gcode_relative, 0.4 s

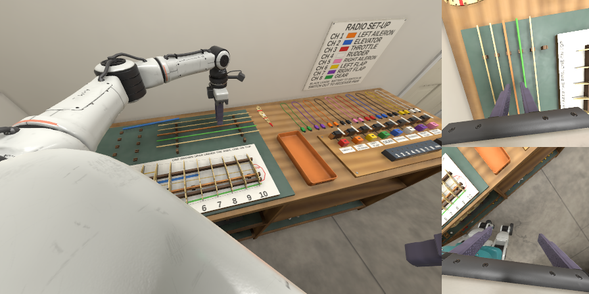R 296 -225 269, 0 0 -100, 0 -100 0, 128. L 581 358 72, -1 -1 -100, -68 -73 1, 26. Base. Head 34 49. Camera 135 44 503, 55 37 -75, 56 -83 0

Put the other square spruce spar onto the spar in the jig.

T2 G91 G1 X0.0 Y1.1 Z-4.6 A0.2 B-0.3 C-0.2 S26.5
